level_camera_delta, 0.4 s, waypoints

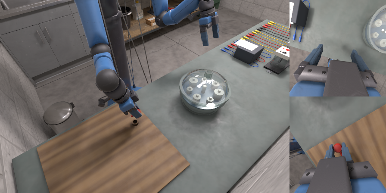R -62 574 422, 34 93 10, 28 0 -96, 27. L 329 480 815, 28 92 -27, -71 0 -71, 94. Base. Camera 663, -4 75 66, 100 5 0

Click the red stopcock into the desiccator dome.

R615422545496499495489 L500500500 B500500500
